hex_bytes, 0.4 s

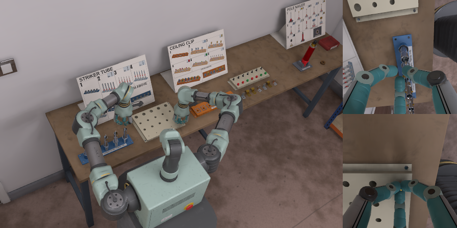R 237 1651 1271, 0 100 0, 3 0 -100, 0, tips 0 -7 146, 8 4 146, -7 4 146. L -76 1515 1135, 0 100 0, 81 0 -59, 9, tips 0 13 147, 11 -6 146, -11 -6 147. Base. Camera 1687, 9 78 62, 99 -11 0

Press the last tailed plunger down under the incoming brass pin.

6ED8B26A9941750800FFF800800800800800800800800800800800800800800800EE2800800800800800800800800800800800800
